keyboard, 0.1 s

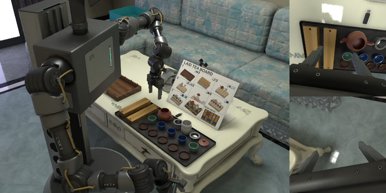R 140 957 704, 49 87 -5, -26 9 -96, 110. L 63 902 1424, 0 100 -1, 57 0 -82, 80. Base. Camera 1505, 0 54 84, 100 0 0

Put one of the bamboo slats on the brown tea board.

B -1 0 2.6
